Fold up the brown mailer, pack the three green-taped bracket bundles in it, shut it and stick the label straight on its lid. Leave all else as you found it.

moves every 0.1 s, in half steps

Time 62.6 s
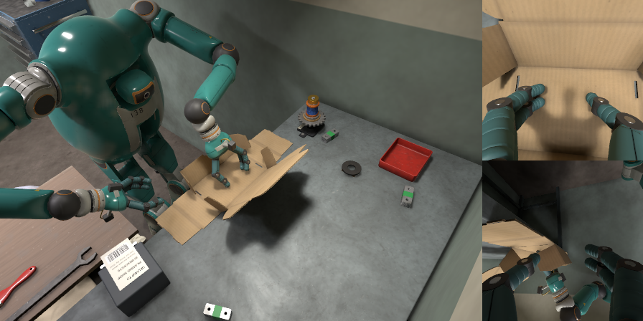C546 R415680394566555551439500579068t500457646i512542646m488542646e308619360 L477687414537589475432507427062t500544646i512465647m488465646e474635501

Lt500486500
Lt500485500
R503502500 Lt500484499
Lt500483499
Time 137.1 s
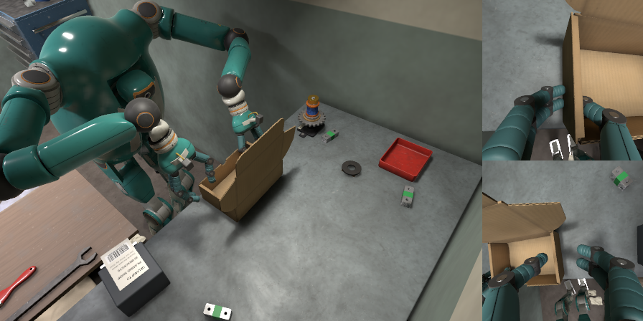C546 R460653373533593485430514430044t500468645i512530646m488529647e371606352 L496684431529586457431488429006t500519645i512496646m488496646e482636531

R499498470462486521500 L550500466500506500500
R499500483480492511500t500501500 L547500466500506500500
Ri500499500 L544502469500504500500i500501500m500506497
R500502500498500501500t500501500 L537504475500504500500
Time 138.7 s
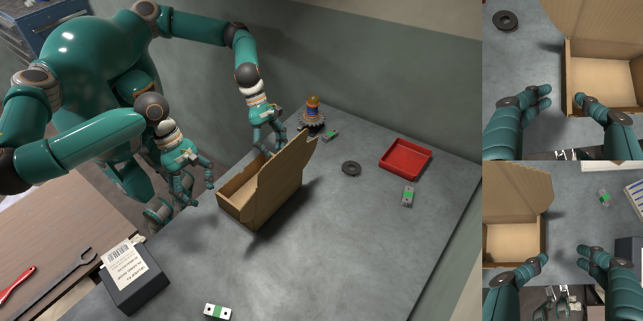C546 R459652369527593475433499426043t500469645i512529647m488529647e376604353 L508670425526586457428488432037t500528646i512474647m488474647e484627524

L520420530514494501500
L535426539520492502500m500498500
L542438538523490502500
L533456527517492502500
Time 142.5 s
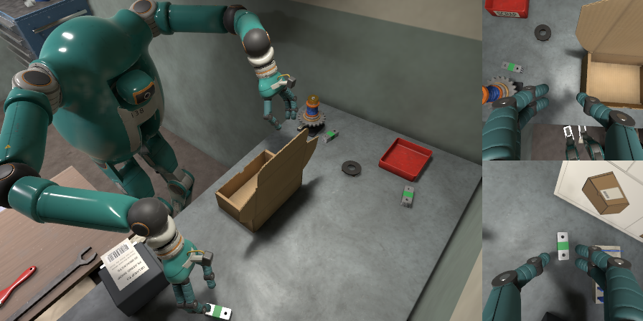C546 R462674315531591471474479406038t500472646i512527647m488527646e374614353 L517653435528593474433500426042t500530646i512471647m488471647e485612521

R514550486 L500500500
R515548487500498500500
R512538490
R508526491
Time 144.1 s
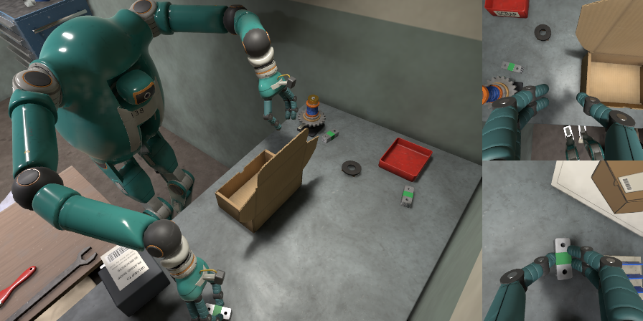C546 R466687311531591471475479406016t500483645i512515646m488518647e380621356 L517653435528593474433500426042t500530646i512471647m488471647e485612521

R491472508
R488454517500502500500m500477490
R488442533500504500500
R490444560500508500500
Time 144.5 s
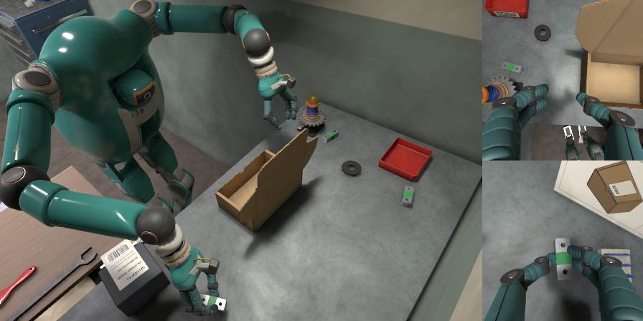C546 R464679316531591471474478406016t500484645i512515646m488518647e375616353 L517653434528593474433500426042t500530646i512471647m488471647e485612521

R492450584500512500500
R493454602501516502500
R494454609501518502500
R495454610500518500500e514472504
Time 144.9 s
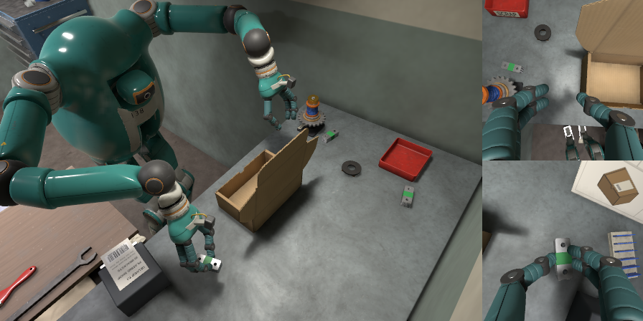C546 R463668336527591468464479409016t500484645i512515646m488518647e372610352 L517653435528593474433500426042t500530646i512471647m488471647e485612521

R497454609500518500500
R498452611501518502500
R501458611501518502500
R514470602501518502500
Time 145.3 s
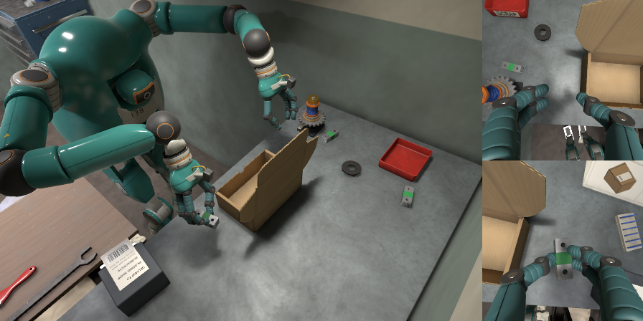C546 R462659357524590465453479414016t500484645i512515646m488518647e379606355 L517653435528593474433500426042t500530646i512471647m488471647e485612521

R534486594501518502500
R560508583500518500500
R581524573500518500500
R587532568500516500500
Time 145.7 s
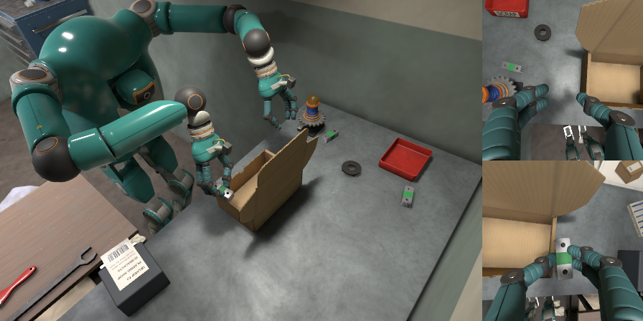C546 R474659378517591462440479423016t500484645i512515646m488518647e399608365 L517653435528593474433500426042t500530646i512471647m488471647e485611521

R582530562500514500500
R560522544500512500500
R534512526
R515506511500502497500i500481493m500476489
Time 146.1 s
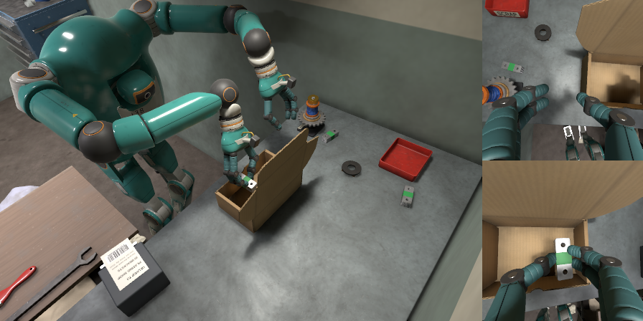C546 R487664388514591460434478428016t500484645i512515646m488518647e413611378 L517653435528593474433500426042t500530646i512471647m488471647e485611521

hold
hold
R500498500500500500500
hold
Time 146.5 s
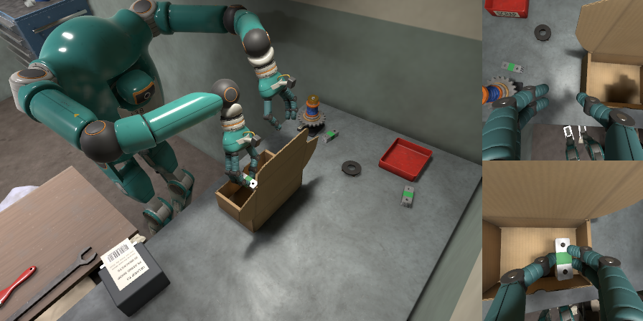C546 R488665388514591460433479428016t500484645i512515646m488518647e413611378 L517653435528593474433500426042t500530646i512471647m488471647e485611521

R500502500
R502520496
R504542492
R504562489
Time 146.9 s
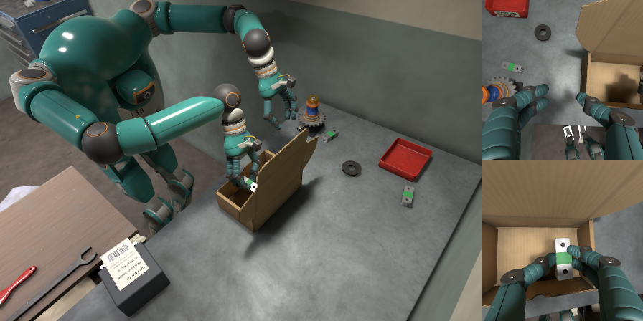C546 R488669388514591460433479428016t500484645i512514646m488518647e413614379 L517653435528593474433500426042t500530646i512471647m488471647e485611521

R505568488
R504564486
R505550488
R502536493
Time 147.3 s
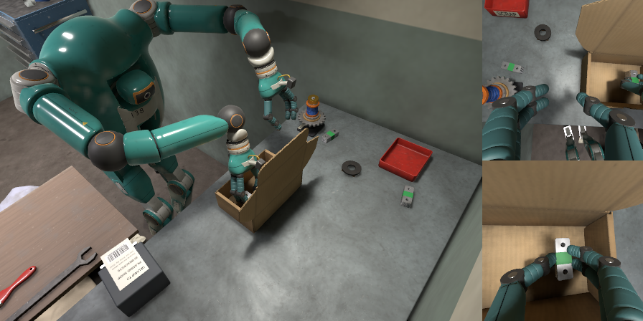C546 R489683385514591460434479428016t500484645i512514646m488518647e413620380 L517653435528593474433500426042t500530646i512471647m488471647e485611521

R502524496
R500512497
R500508500t500520491i500486495m500481492
Rt500507498i500495499m500493498
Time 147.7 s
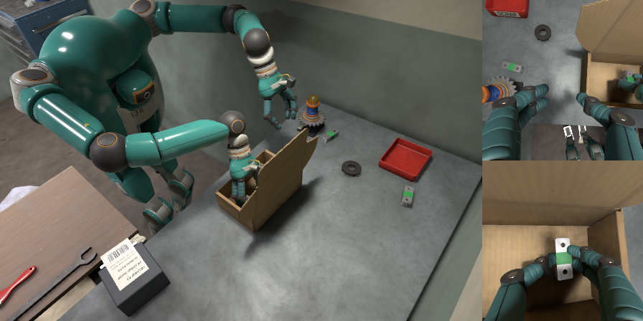C546 R489686384515590459433479428016t500484645i512515646m488518647e413622380 L517653435528593474433500426042t500530646i512471647m488471647e485611521

Rt500499500i500501500m500501500
Rt500498500i500502500m500502500
Rt500497499i500504500m500503499
Rt500497500i500506501m500504500
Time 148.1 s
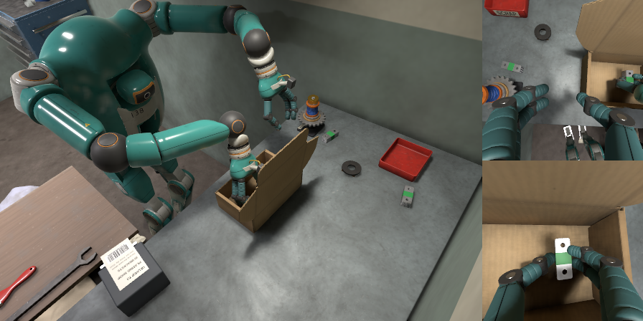C546 R490686384515590459434479428020t500481645i512515645m488520647e413622380 L517653435528593474433500426042t500530646i512471647m488471647e485612521

Rt500495500i500510501m500504500
Ri500510502m500502500
hold
Rt500498501i500501500
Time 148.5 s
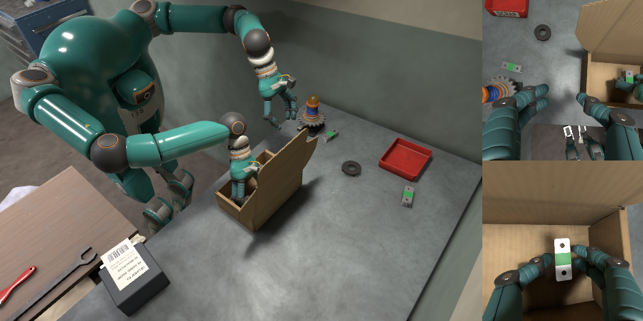C546 R489687384514590460434479428032t500476645i512525647m488524647e413622380 L517653435528593474433500426042t500530646i512471647m488471647e485612521

hold
Ri500498500
Ri500499500
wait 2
R500486503t500499500 L503498500501502502500t500508500i500492500m500492500
R497468505 L507496499505504503500t500516500i500484500m500483500
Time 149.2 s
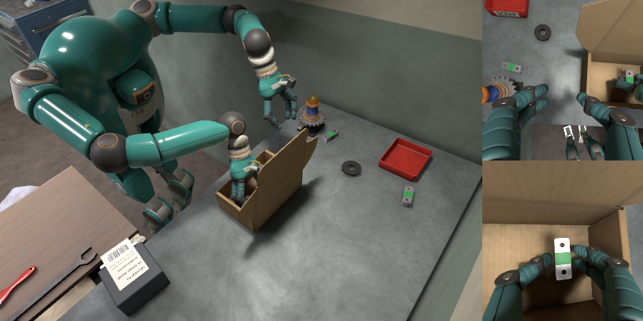C546 R489686384514591460434479428031t500476646i512524647m488524647e413622380 L517653435527593475432500426045t500532646i512470647m488470647e485611521

R496444511 L510494500508506506500t500517500i500482500m500482500
R492430512t500496500i500504500m500504500 L511494501509506508500
R485420510502500499500t500495500i500505500m500505500 L513492500509506508500
R474422500503500497500 L514492499509508508500
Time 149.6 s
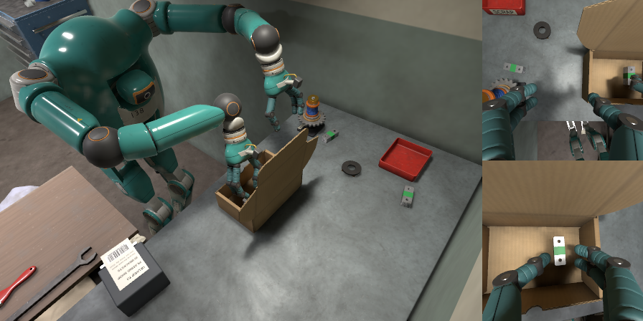C546 R488671387515590460433480428038t500472646i512527647m488527647e412614377 L520651435521596480429501429078t500548646i512453647m488453647e484609516

R454436481506500495500 L513494500510508510500
R434452461509500492500 L513492500510508510500
R423462447514500491500 L512492498509508508500
R419468442515500490500 L513492500509508508500
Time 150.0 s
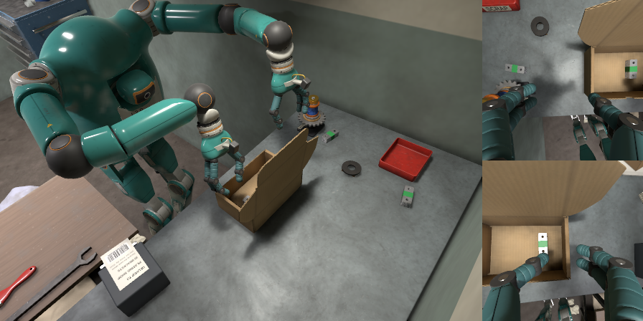C546 R475659380520592466433488427042t500470646i512529647m488529647e398609364 L522650435513598486425500434079t500548646i512452647m488452647e482606509

R421470446512500490500 L516494500509506508500
R432474452511500491500 L513492500509506508500
R455482467508500494500 L510494500508506506500
R476490483 L507496502505504503500
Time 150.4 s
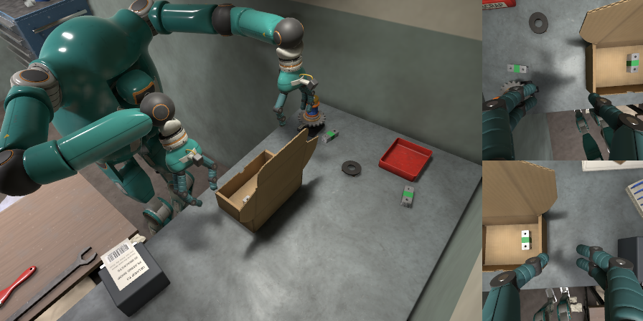C546 R461654370527593474432499427042t500470646i512529647m488529647e378606354 L525648435507599492422500438079t500549646i512452647m488452647e478602500

R491498495
R499500498 L503500500
L502500499500500500500
hold
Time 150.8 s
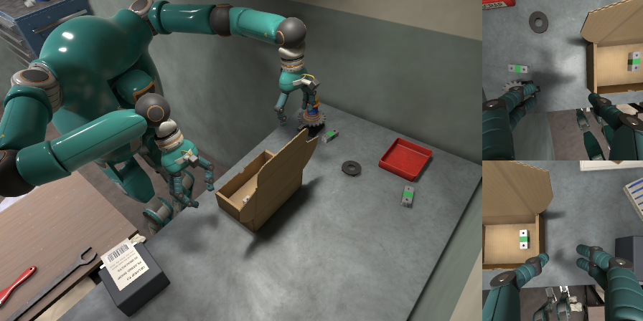C546 R459653369527593474432499427042t500470646i512529647m488529647e376606353 L525648435506600492421500438079t500549646i512452647m488452647e477601498

L500500500
hold
hold
hold
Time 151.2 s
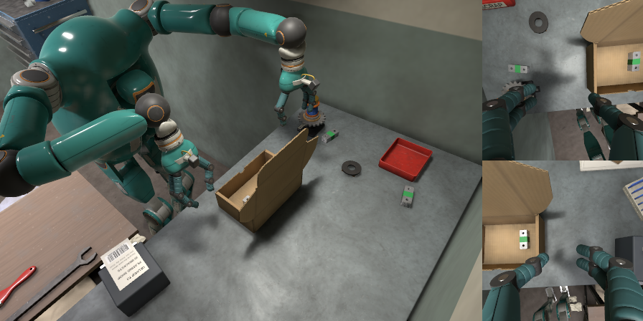C546 R459653369527593474432499427042t500470646i512529647m488529647e376606353 L525648435506600492421500438079t500549646i512452647m488452647e477601498

R501500502 L498500501
R503500503 L499500506 B501500499
R502500506 L499500508 B502500497
R504500507500498500500 L500500513501498502500 B502500495
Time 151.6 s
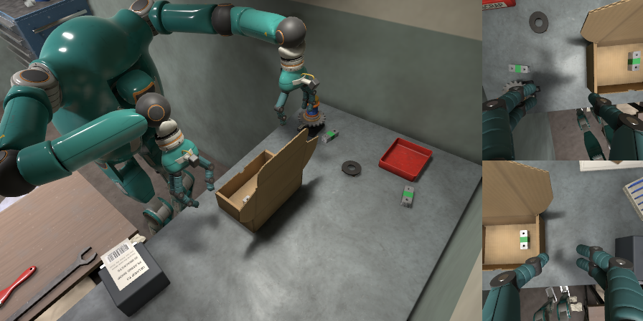C546 R460653369527593474432499427042t500470646i512529647m488529647e377606353 L525648435506600492421500439079t500549646i512452647m488452647e478602499

R503500510 L500502516 B503500494
R503500513502496499500 L498500520500496500500 B504500493
R506500516500496500500 L498500523 B505500491
R508502519500496500500 L498500528500496500500 B506501490
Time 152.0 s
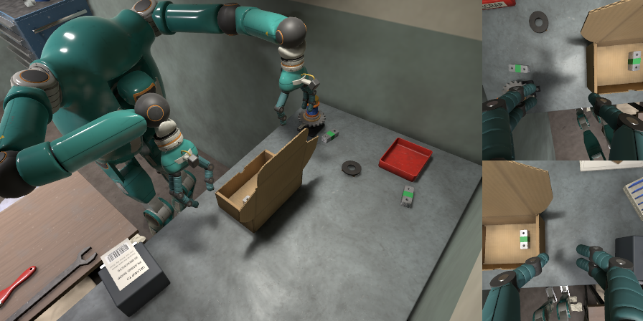C546 R460653369527593474432499427042t500470646i512529647m488529647e377606353 L525648435506600493421500439079t500549646i512452647m488452647e483603502

R510500521500494500500 L498500531500494500500 B506501488
R509500522500494500500 L498500534499494501500 B507500487
R509500525500494500500 L495500537499494501500 B508500486
R510500526500494500500 L495500539500494500500 B508500485
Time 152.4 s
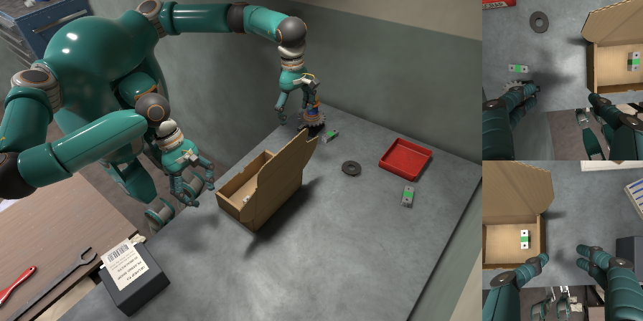C546 R460653370528593474432500426042t500470646i512529647m488529647e377606353 L525648436506600492421500438079t500549646i512452647m488452647e490604506

R512500527500494500500 L497502544501494501500 B509500483
R511500531500494500500 L496500551501492501500 B509500482
R513500533500492500500 L495500549500492500500 B510500481
R513500535500492500500 L495502551500492500500 B511500480
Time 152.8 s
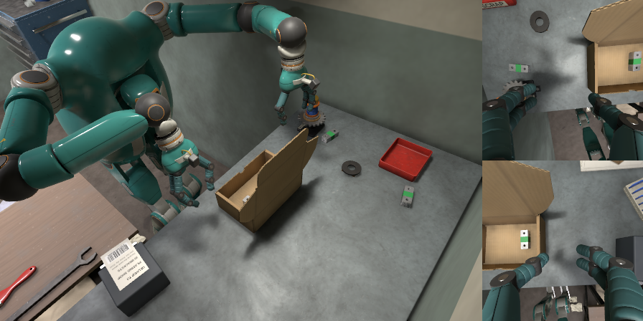C546 R460653370528593474432500427042t500470646i512529647m488529647e378607352 L525648436506600493421500438079t500549646i512452647m488452647e498606509

R514500535500492500500 L496500554500492500500 B511500479
R514502535500490500500 L497500557501492501500 B511500479
R513500539500490500500 L493500558501492501500 B512500478
R514500539500490500500 L493500560500492500500 B512500477
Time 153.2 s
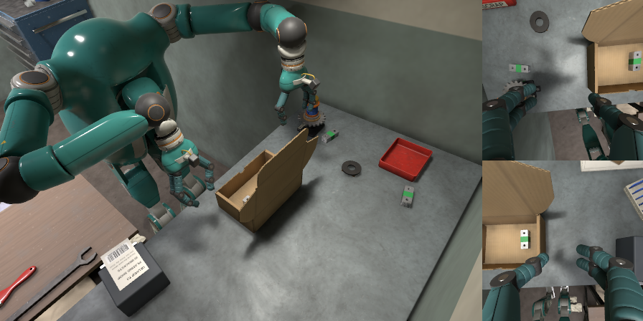C546 R460653370528592474432500426042t500470646i512529647m488529647e378607351 L525648436506600493421500439079t500549646i512452647m488452647e506606511

R516500540502490501500 L493500562500490500500 B512500477
R516500541502492501500 L494500562499490502500 B513500477
R515500542500492500500 L494500563500490503500 B513500476
R514500541500490500500 L495502564502490501500 B513500475
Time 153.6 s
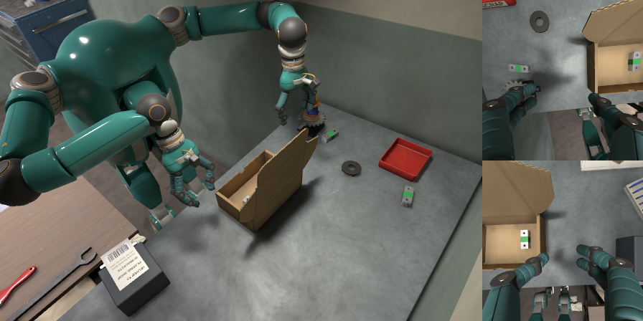C546 R460653370527593474432500427042t500470646i512529647m488529647e379608349 L526648436506600492421500438079t500549646i512452647m488452647e514606512

R514500542500490500500 L493500564500490500500 B513500475
R515500542500490500500 L492500565500490500500 B513500476
R516502542500490500500 L493500565500490500500 B513500476
R515500543500490500500 L492500564502490501500 B513500476
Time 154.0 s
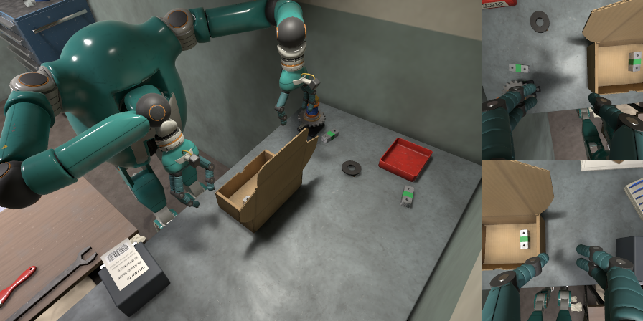C546 R460653370527593474432500426042t500470646i512529647m488529647e380608348 L525648436506600492421500438079t500549646i512452647m488452647e521605513

R516500543500490500500 L495500562502490501500 B513500476
R515500541500490500500 L494500561500490500500 B513500476
R515500538500490500500 L493500561499492502500 B512500476
R514500537500490500500 L494500561499492502500 B512500477
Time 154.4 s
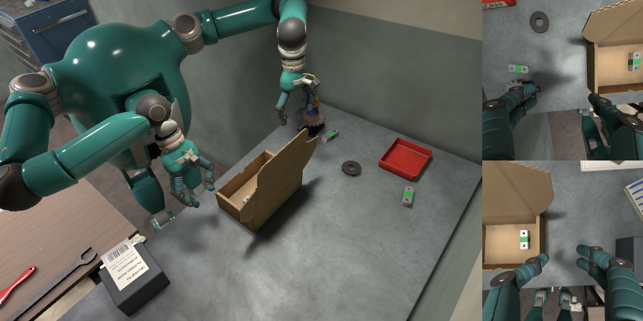C546 R460653369527593474432500426042t500470646i512529647m488529647e381608347 L525648436506600492421500438079t500549646i512452647m488452647e525601514

R514500539500492500500 L495500558500490500500 B512500478
R513500538500492500500 L494500557502490501500 B512501479
R512500535500492500500 L494500555502492501500 B511501479
R513500534500492500500 L494500552500492500500 B510500480
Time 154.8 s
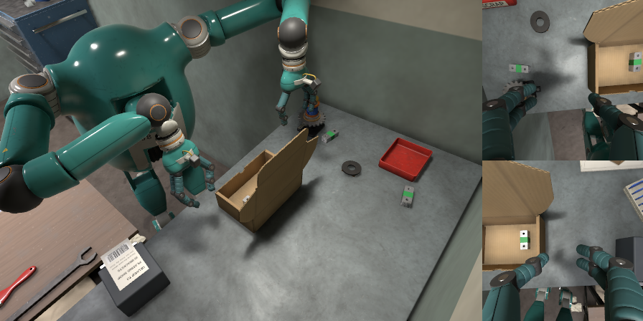C546 R460653369527593474432499427042t500470646i512529647m488529647e381609346 L526648436506600493421500438079t500549646i512452647m488452647e528596514

R512500533500492500500 L494500550500494500500 B510500481
R509500530500492500500 L493500547500494500500 B510500482
R510500528500494500500 L497500544500494500500 B509500483
R511500528500494500500 L498500540500494500500 B508500485
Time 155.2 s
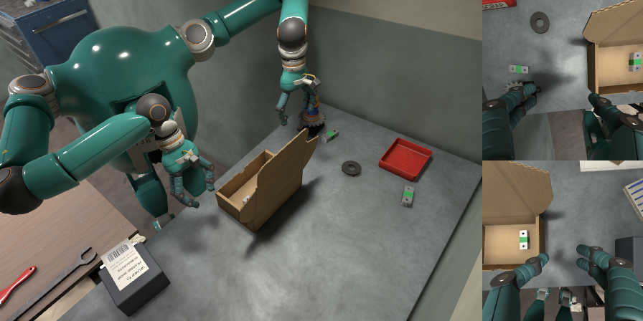C546 R460653369527593474432499427042t500470646i512529647m488529647e382609345 L526648436506600493421500439079t500549646i512452647m488452647e528588515

R509500527500494500500 L497500537500494500500 B508500486
R509500522500494500500 L496500535500494500500 B507500487
R508502520 L498500531499494502500 B506500488
R507500517502496501500 L497500527 B506500489
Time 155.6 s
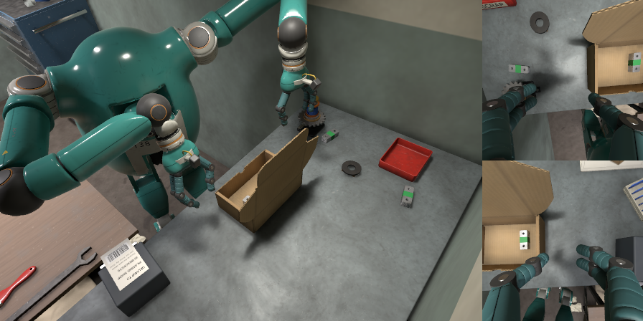C546 R460654370527593474432499427042t500470646i512529647m488529647e382609344 L526648436506600492421500438079t500549646i512452647m488452647e526581514

R505498516500496500500 L498500525500496500500 B505500491
R505500512500496500500 L498500520 B504500493
R503502509 L497500516 B503500494
R501500509500498500500 L498498512500498500500 B502500495
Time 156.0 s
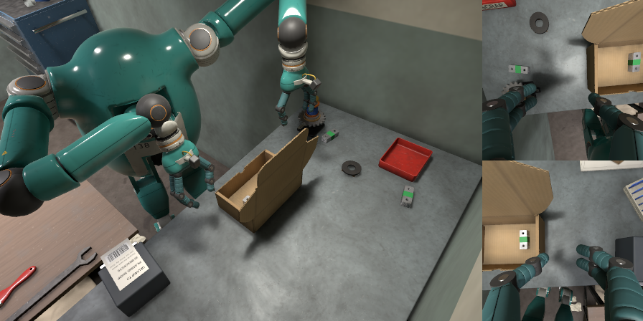C546 R460653369527593474432500426042t500470646i512529647m488529647e382609344 L526648436506600492421500438079t500549646i512452647m488452647e524577514

R502500507 L500500508 B502500497
hold
hold
hold
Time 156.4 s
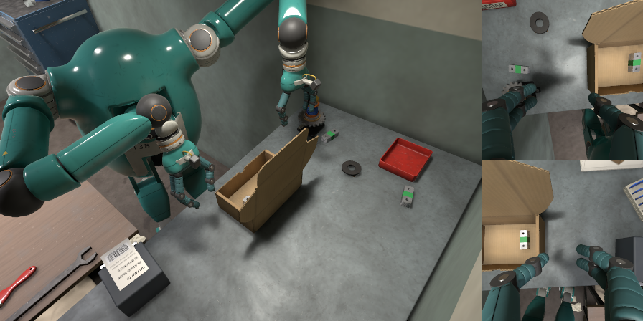C546 R460654369527593474432500426042t500470646i512529647m488529647e383609344 L526648436506600493421500438079t500549646i512452647m488452647e524576513

hold
E509501
E531501
E563500
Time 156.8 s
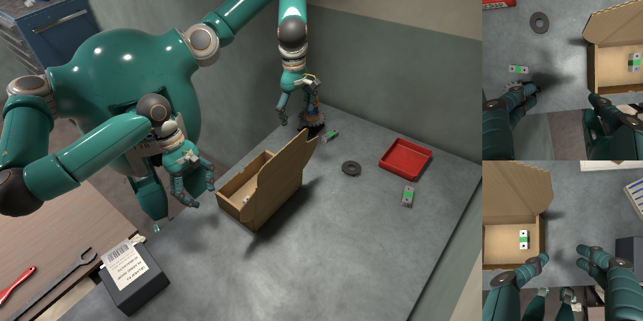C546 R460653369527593474432500426042t500470646i512529647m488529647e383609344 L526648436506600492421500438079t500549646i512452647m488452647e524576513

E596500
E623500
E639500
E643500
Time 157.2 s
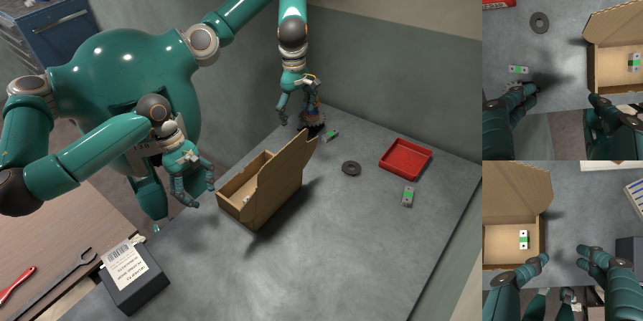C546 R460653369527593474432500426042t500470646i512529647m488529647e383609344 L526648436506600492421500438079t500549646i512452647m488452647e524576513

E634499
E613499
E582500
E547500
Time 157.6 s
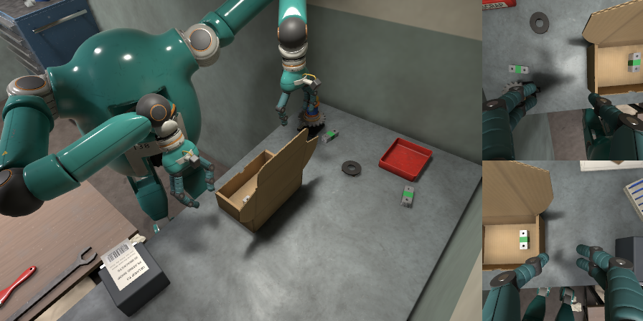C546 R460653369527593474432500426042t500470646i512529647m488529647e383609344 L526648436506600492421500438079t500549646i512452647m488452647e524576513

hold
hold
hold
hold
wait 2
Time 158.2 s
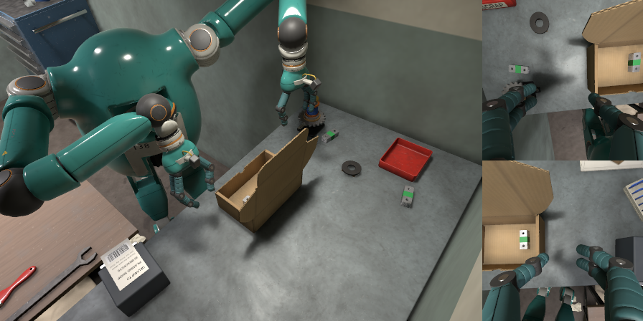C546 R460653369527593474432500426042t500470646i512529647m488529647e383609344 L526648436506600492421500438079t500549646i512452647m488452647e524576513

L528502509502500502500
L558506518505502503500
L586508525505504503500
L599512533505504503500
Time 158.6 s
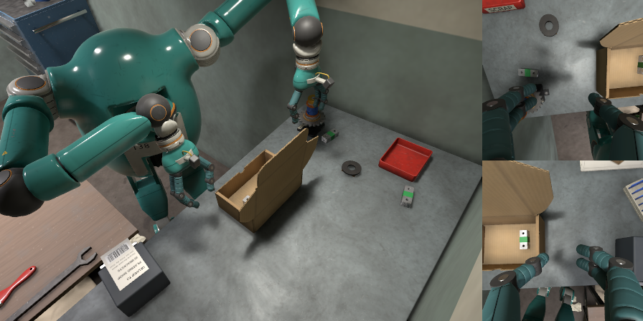C546 R460653369527593474432500426042t500470646i512529647m488529647e383609344 L537649439504600495420500440079t500549646i512452647m488452647e523576514

L597522544507504503500
L584534550507504503500
L564548550505502503500
L545560545504502501500
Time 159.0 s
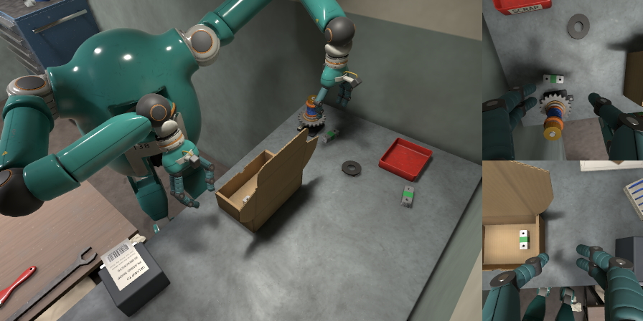C546 R460653369527593474432500426042t500470646i512529647m488529647e383609344 L555657449500600499419499441079t500549646i512452647m488452647e523576514

L526566530
L510566512
L503554504
L500536500
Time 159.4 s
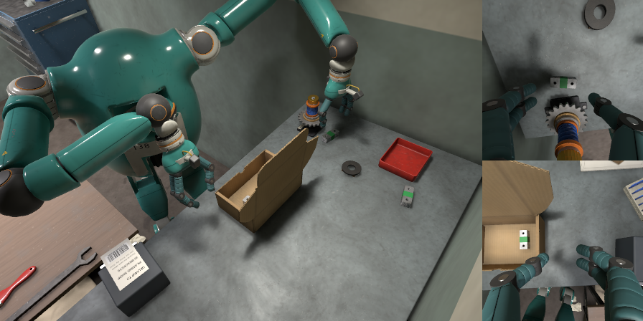C546 R460653369527593474432500426042t500470646i512529647m488529647e383609344 L558670453500600500418500442079t500549646i512452647m488452647e526579512

L500518500
hold
hold
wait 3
L500498500
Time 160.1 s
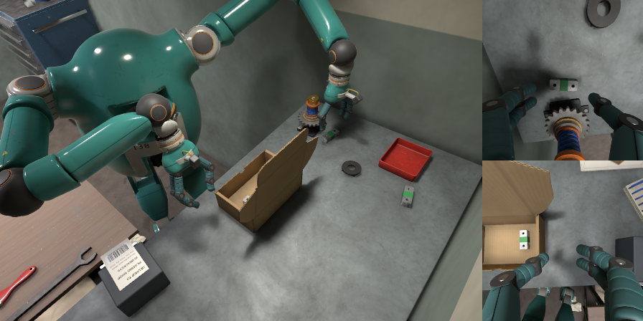C546 R460653369527593474432500426042t500470646i512529647m488529647e383609344 L558672453500600500419500442079t500549646i512452647m488452647e526580512

hold
hold
hold
L500516500
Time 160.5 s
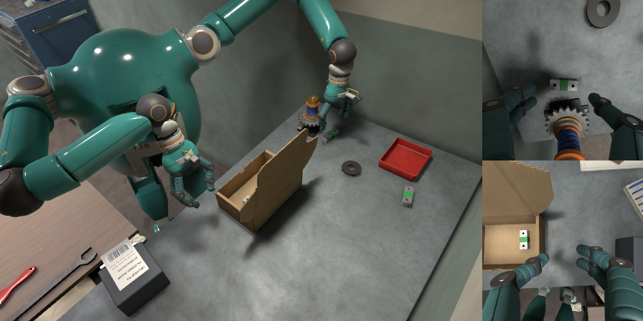C546 R460653369527593474432500426042t500470646i512529647m488529647e383609344 L558672453500600500419500442079t500549646i512452647m488452647e526580512

L498534500
L498546500
L500550500
L500548500
